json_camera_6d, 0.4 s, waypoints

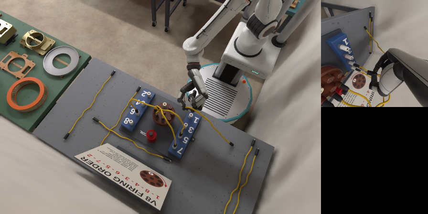R 117 12 953, -57 81 17, 80 59 -12, 0, tips 24 51 154, 26 80 156, 9 64 88, -15 61 79, -32 59 72. Base. Camera 1129, -1 -37 -93
{"arm": {"position": [0.117, 0.012, 0.953], "rotation": [0.194, -0.067, 0.979, 0.800, 0.589, -0.118], "gripper": 0.000, "thumb": [0.024, 0.051, 0.154], "index": [0.026, 0.080, 0.156], "middle": [0.009, 0.064, 0.088], "ring": [-0.015, 0.061, 0.079], "little": [-0.032, 0.059, 0.072]}, "base": [0.000, 0.000, 0.000]}

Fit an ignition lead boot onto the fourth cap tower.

{"arm": {"position": [0.047, 0.029, 1.012], "rotation": [0.300, -0.014, 0.954, 0.776, 0.586, -0.235], "gripper": 0.000, "thumb": [0.027, 0.066, 0.147], "index": [0.029, 0.065, 0.148], "middle": [0.009, 0.065, 0.089], "ring": [-0.014, 0.061, 0.079], "little": [-0.030, 0.059, 0.072]}, "base": [0.000, 0.000, 0.000]}
